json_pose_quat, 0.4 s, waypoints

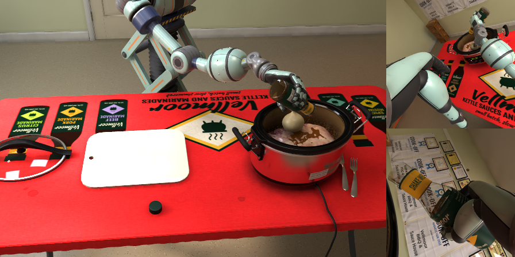R 861 -337 316, 56 -71 -43, 75 21 63, 30, tips 16 22 122, 21 71 124, 4 63 125, -13 70 121. L 382 -48 515, 0 0 -100, -100 0 0, 96, tips 15 12 123, 21 -106 124, 4 -106 125, -13 -107 122. Camera 1198 -1227 956, -48 61 -63, 77 64 2
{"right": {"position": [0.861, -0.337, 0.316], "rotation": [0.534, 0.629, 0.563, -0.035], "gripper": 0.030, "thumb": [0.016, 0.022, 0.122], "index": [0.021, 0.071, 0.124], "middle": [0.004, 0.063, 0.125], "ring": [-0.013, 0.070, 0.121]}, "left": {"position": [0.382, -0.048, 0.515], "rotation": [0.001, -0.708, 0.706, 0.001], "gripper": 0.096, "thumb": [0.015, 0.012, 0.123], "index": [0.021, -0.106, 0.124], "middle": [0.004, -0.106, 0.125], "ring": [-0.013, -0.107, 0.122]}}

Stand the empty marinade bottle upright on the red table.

{"right": {"position": [0.848, -0.366, 0.289], "rotation": [0.449, 0.718, 0.518, 0.121], "gripper": 0.015, "thumb": [0.019, 0.057, 0.111], "index": [0.020, 0.051, 0.119], "middle": [0.005, 0.053, 0.121], "ring": [-0.013, 0.065, 0.120]}, "left": {"position": [0.381, -0.048, 0.515], "rotation": [0.001, -0.708, 0.706, 0.000]}}
